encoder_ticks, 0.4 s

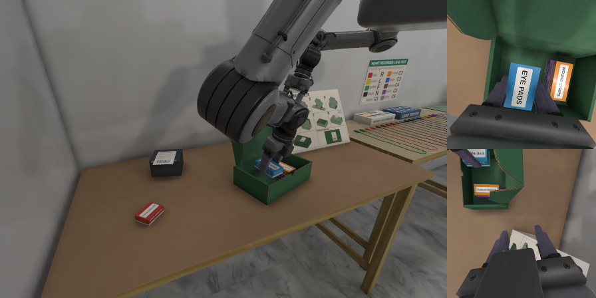R joints 28 61 -48 123 -65 -22 38, 374 -202 244, 18 37 -91, 98 0 19, 56. L joints 20 38 -78 114 -29 -72 -80, 277 85 98, 32 -5 -95, -15 -99 0, 53. Torso joints 618. Base. Camera -57 675 461, 62 -67 -41, -73 -68 -1
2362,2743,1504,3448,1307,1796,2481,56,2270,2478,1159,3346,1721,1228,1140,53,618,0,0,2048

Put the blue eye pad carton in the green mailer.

2361,2743,1504,3448,1309,1796,2479,56,2243,2419,1196,3195,1708,1307,1098,48,619,0,0,2048
